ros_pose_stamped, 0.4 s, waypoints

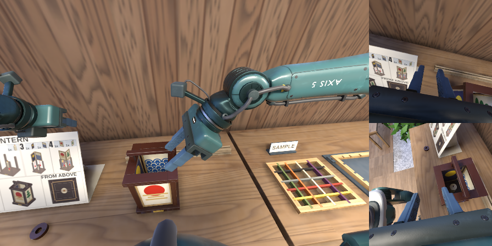R 325 -2 356, 0 65 -76, 100 -2 -2, 49. L 482 311 356, 70 0 -71, 0 -100 0, 28. Base. Camera 116 -10 608, 79 -9 -61, -11 -99 0
right_pose: {position: {x: 0.3253, y: -0.0023, z: 0.3562}, orientation: {x: -0.672, y: -0.655, z: -0.240, w: 0.246}}
right_gripper: {position: 0.0492}
left_pose: {position: {x: 0.4816, y: 0.3111, z: 0.3562}, orientation: {x: -0.926, y: -0.001, z: -0.378, w: 0.001}}
left_gripper: {position: 0.0280}
base: {forward: 0.0000, left: 0.0000, turn_left: 0.000}

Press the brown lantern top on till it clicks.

finished: true
